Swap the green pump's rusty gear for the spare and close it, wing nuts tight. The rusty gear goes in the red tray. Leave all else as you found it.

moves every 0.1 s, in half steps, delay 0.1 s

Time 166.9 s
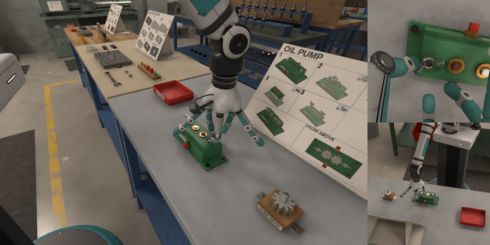C535 R521586366499600499521501598046t500466648i612464630m517524647r483523647l388464630e446454344

R481500533t500504499
R467500523t500506498
R457500506t500507498
R453498489500500500500
R460500473t500503499
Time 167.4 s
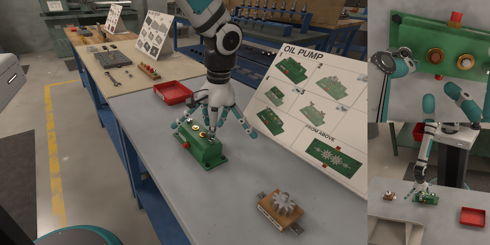C535 R517586373500600500520500598043t500470647i612464630m517524647r483523647l388464630e444453347

R476502461500500500500
R494502457t500497501
R513502459t500495502
R528502473t500494502
R538500489500498500500t500494502
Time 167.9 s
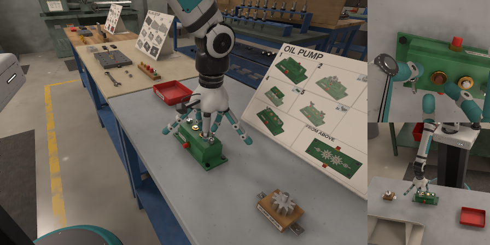C535 R513586365500600500520500598040t500475645i612464630m517524647r483523647l388464630e442450343

R536500506t500495502
R531500521
R518500533
R503500538t500503499
R483500534
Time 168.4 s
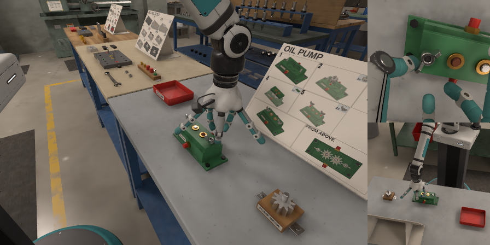C535 R522586368500600500519500598046t500465648i612464630m518524647r483523647l388464630e446455345

R467500523t500506498
R458500507t500507498
R454500491501498502500t500506498
R460500473t500504499
R471502461
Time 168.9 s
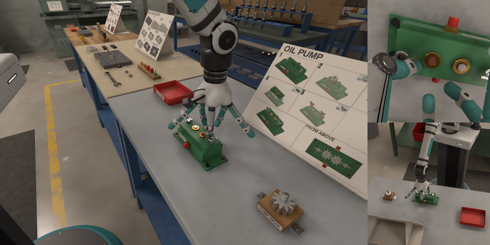C535 R515586373500600500518500598041t500474646i612464630m518524647r483523647l388464630e443452347

R493502458t500497501
R510502459500500500500t500495502
R526502470t500494502
R534500486t500494502
R538500505t500495501
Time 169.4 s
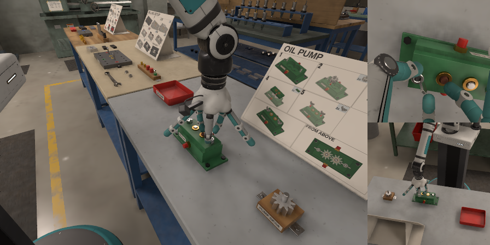C535 R515586364500600500518500598041t500474646i612464630m519525647r483523647l388464630e443450343

R534500521t500497501
R520500532
R503500538502498499500
R483500534t500504499
R468500524t500506498
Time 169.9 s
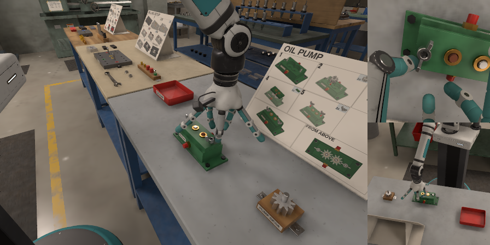C535 R522586370499600500518500598046t500465648i612464630m518524647r483523647l388464630e446455345

R458500507t500507498
R453500492500500500500
R459500476t500504499
R471502464500500500500
R490502457t500497501
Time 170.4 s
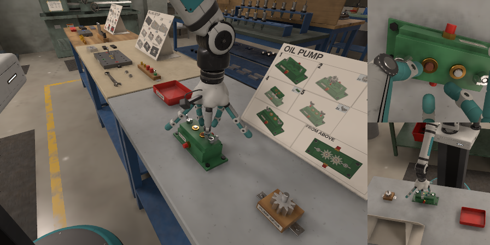C535 R513586372500600500517500599040t500475645i612464630m518524647r483523647l388464630e442450346

R507502458t500495501
R525502468t500494502
R535502485500498500500t500494502
R536500501
R531500509t500499500i501500499m499499499r501499500
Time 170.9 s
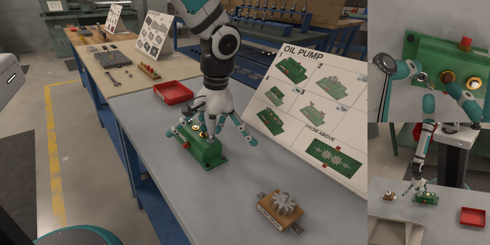C535 R516586364500600500516500599044t500471646i612464630m519525647r483523647l388464630e444451343

R512500500500500500500r501498500
R492500484t500508497i499500500m496495498r504495498l501500500
R474500474t500502500i501499499m499499500r501499500l499499499
R464504475t500504500i502499498m498497500r502498500
R473504486t500502499i503499497m499498499r502498499l498499498
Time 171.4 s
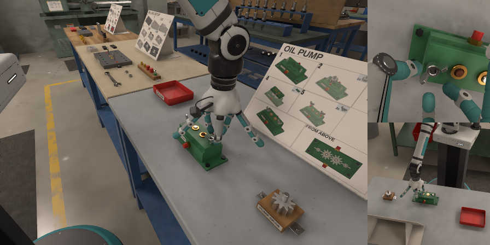C535 R519586363500600500516500599036t500474645i610464632m516521646r485520646l390464632e445452342

Rt500513494i499500501m493491495r507490495l501500501
Rt500501501i501500499m499499501r500500501l499500499
Rt500501500i501500499m499499500r501499500l500500499
Rt500493504i503499497m503505503r497504503l499500499
Rt500500501m500500501r501499501
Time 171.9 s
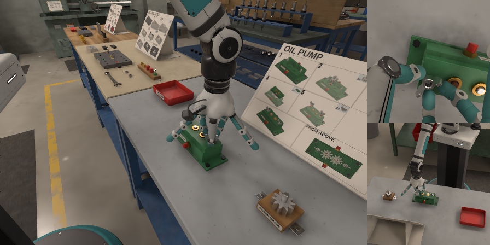C535 R516587361500600500516500599027t500478645i610464631m513518645r488517645l389464631e444450341

Rt500502501m499498501r501498501l497499497
Rr502497501
Rt500504500m498497500r503496500
Rt500504500m497497500r503496500
Rt500504500m497497500r503495499
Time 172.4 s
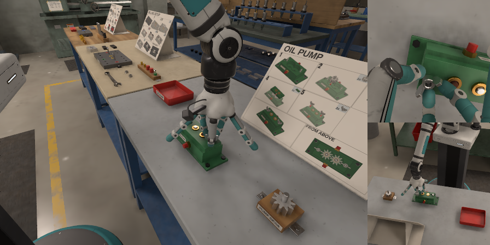C535 R515587361500600500516500599023t500480646i611464631m512517646r489515647l390464632e444450341

Rt500504500m497496500r503495499
Rt500504500m497496500r503496500
Rt500504500m497496500r501500500
Rt500499500m497496500
Rt500501500m500499500r501498499
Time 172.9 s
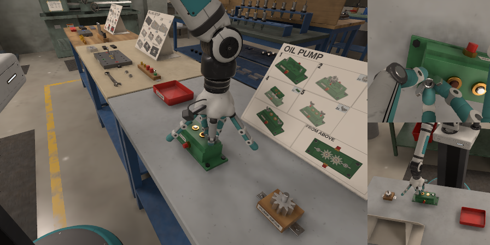C535 R516587361500600500516500599014t500485647i611464631m509512647r492512647l390464632e444450341

Rt500505497i501500499m498497497r504494497l498499498
Rt500509496i497501502m497495496r505492496l502501501
Ri494502505l505502504
Rt500508496i493502506m496495497l507502506
Ri495502504l505502504
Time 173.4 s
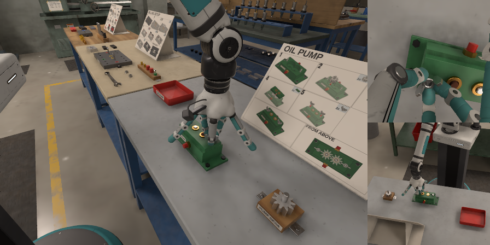C535 R516587361500600500516500599012t500485646i605466636m508512646r492511647l395466636e444450341

Ri497501502m496494497r505493496l502501502
Rl502501501
R498500497500496500500t500508495i498501501r505492495
R498500497500478500500t500509495i496501502m496494496
R498496497500460500500i495502503
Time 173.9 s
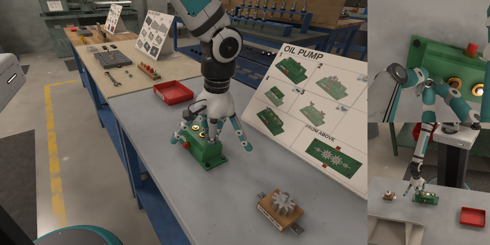C535 R516587361500600500513500599012t500486646i600468640m508512647r492511647l403469642e444450341

R498486497500462500500t500509495i495502503m496493495r506491495
R498476497500476500500t500510494i495502503m496492495r506491494
R499470484500506500500i496501502
R501472471500532500500
R502480461500546500500i497501501l496498497
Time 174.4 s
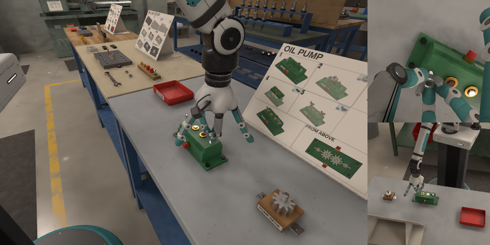C535 R516582359500600500497500600011t500485646i593470644m508511646r493510647l405469643e442448340

R503488458500552500500
R504496457500554500500i497501501
R504500457500554500500
R503502458500554500500
R502504457500552500500
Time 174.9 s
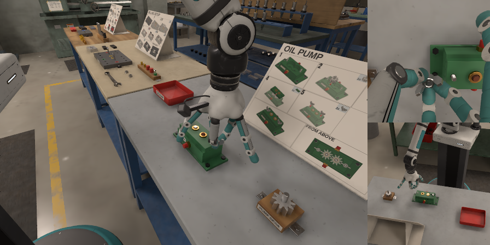C535 R517580349500600500544500590011t500485646i589471645m508511646r493510647l405469643e441446335

R503512458500552500500
R503522458500552500500
R502542461500550500500
R502562466499544498500
R501576478499528498500
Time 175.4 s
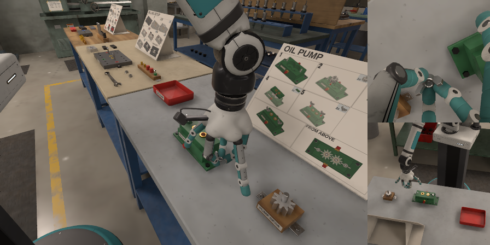C535 R519587338499600500581500559011t500485646i589471645m508511646r493510647l405469643e444449330

R498576489500512500500
R498558497
R497538499t500508496m496495497r503494497l496499498
R497520499501500497500t500503499m499498499r501498499l499500499
R497510499t500499500m501500500r500501500l501500500
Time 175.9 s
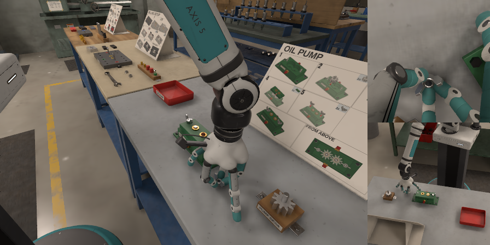C535 R519602336499600500586501552012t500485646i589471645m508511646r493510647l404468642e452459330

R497504499m501500500l501500501
R497502499t500499499m501501499r500500499
Rr499501499
Rt500497500i504499498m502503500r497503500l498500499
Rt500493500i511497494m504506501r494508500l493498495
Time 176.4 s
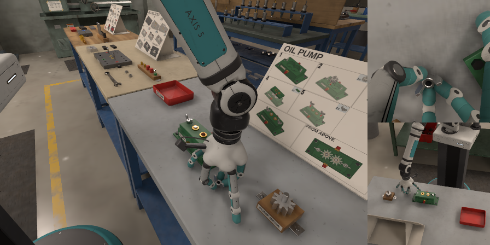C535 R519603336500600500586500551016t500483646i589471645m509512646r492512646l404468643e453460330

Rt500490500i516495491m506508501r493509500l491498494
R497500499t500489500i515495490m506509500r493510500l489496491
Rt500494500i513495490m505507500l490497492
Ri509497493l494498495
R497500499i506498495
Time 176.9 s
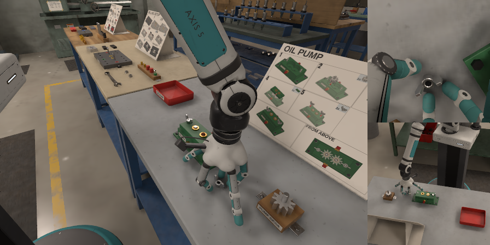C535 R519603336500600500586500551041t500471646i608465633m516522646r484523646l394465635e453460330

Ri503499497l496499497
hold
R497492499
R497476499l496499496
R497452499
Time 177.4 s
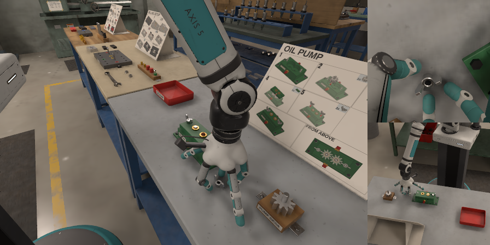C535 R519602336500600500586500551043t500471646i612464629m517524646r483524646l390464632e452459330

R498428501500498500500
R493416511500494500500
R487416529500486500500
R478432556500474500500
R466456589499460503500
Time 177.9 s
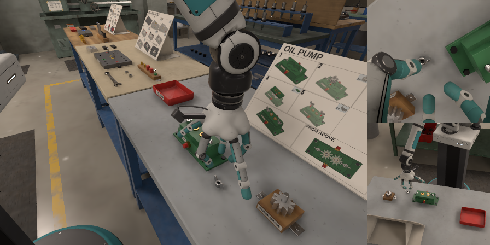C535 R517582341501600500582499558043t500471646i612464629m517524646r483524646l387464629e443448331

R459480612499450503500
R455494622500446500500
R454498620502444499500
R455498617503446501500
R460500602501454502500
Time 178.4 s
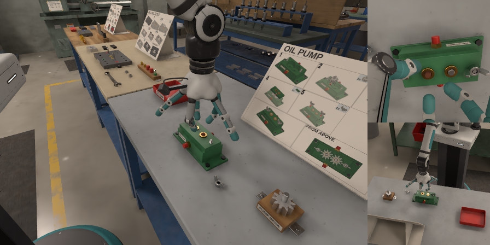C535 R506578371500600500546500589043t500471646i612464629m517524646r483524646l387464629e436443343

R470502577500464500500
R482500547502476499500
R492500517503490501500
hold
hold
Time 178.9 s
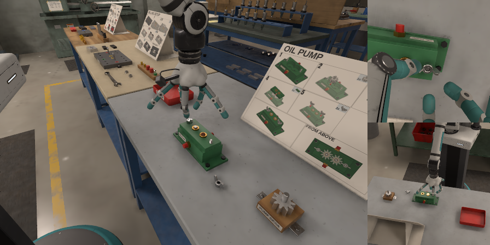C535 R500578386500600500524500597043t500471646i612464629m517524646r483524646l387464629e433443352

hold
hold
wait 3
R490512514
R482526528
R484536524
